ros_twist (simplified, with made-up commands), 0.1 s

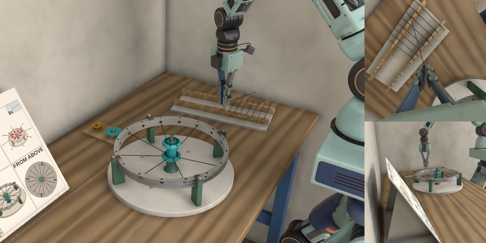R 476 -186 96, -3 -3 -100, -90 43 1, 5. Base. Camera -19 967 752, 42 -75 -51, -86 -51 3

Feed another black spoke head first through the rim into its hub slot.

twist: {linear: {x: -0.105, y: 0.045, z: 0.049}, angular: {x: -0.15, y: 0.05, z: -1.70}}
gripper: {position: 0.000}
cmd_vel: {linear: {x: 0.000, y: 0.000}, angular: {z: 0.00}}
